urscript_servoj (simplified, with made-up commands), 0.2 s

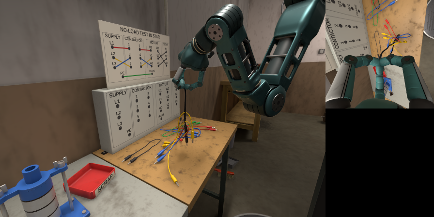R joints -57 18 128 -80 -108 -135, 402 177 302, 47 -20 -86, -64 60 -48, 0, tips 0 -7 136, 6 3 136, -7 4 136. Torso joints 707. Base. Camera 147 667 381, 55 -79 -27, -82 -57 -4
servoj([-1.0017, 0.3178, 2.2337, -1.3996, -1.8890, -2.3512])
rq_move(255)
set_thumb([0.000, -0.007, 0.136])
set_index([0.006, 0.003, 0.136])
set_middle([-0.007, 0.004, 0.136])
set_torso([0.707])
set_base([0.000, 0.000, 0.0000])

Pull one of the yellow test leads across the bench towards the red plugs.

servoj([-1.0248, 0.4195, 2.1746, -1.6337, -1.8882, -2.4383])
set_thumb([0.000, 0.003, 0.128])
set_index([-0.008, -0.004, 0.125])
set_middle([0.005, -0.003, 0.125])
